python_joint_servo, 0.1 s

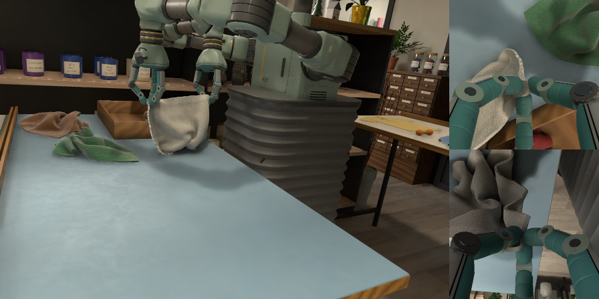R joints 95 20 -78 131 -119 104 109, 337 8 159, 7 24 -97, -87 48 6, 1, tips 0 -11 145, 6 4 144, -7 4 143. L joints 105 16 -98 82 -110 107 26, 539 47 158, 0 0 -100, 100 -8 0, 6, tips 0 12 144, 9 -4 143, -9 -6 144. Torso joints 285. Base. Camera 805 972 320, -47 -84 -28, -88 46 10
right.servo_j([1.659, 0.351, -1.357, 2.285, -2.073, 1.808, 1.897])
right.gripper.move(0.001)
right.move_thumb(0.000, -0.011, 0.145)
right.move_index(0.006, 0.004, 0.144)
right.move_middle(-0.007, 0.004, 0.143)
left.servo_j([1.830, 0.274, -1.711, 1.429, -1.912, 1.864, 0.461])
left.gripper.move(0.006)
left.move_thumb(0.000, 0.012, 0.144)
left.move_index(0.009, -0.004, 0.143)
left.move_middle(-0.009, -0.006, 0.144)
torso.move(0.285)
base.move(0.000, 0.000, 0.000)

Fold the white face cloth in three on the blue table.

right.servo_j([1.673, 0.356, -1.356, 2.278, -2.058, 1.810, 1.862])
right.gripper.move(0.000)
right.move_thumb(0.000, 0.002, 0.138)
right.move_index(-0.008, -0.005, 0.134)
right.move_middle(0.006, -0.003, 0.135)
left.servo_j([1.836, 0.282, -1.707, 1.437, -1.913, 1.868, 0.481])
left.gripper.move(0.000)
left.move_thumb(0.000, 0.001, 0.138)
left.move_index(-0.005, 0.003, 0.135)
left.move_middle(0.005, 0.003, 0.135)
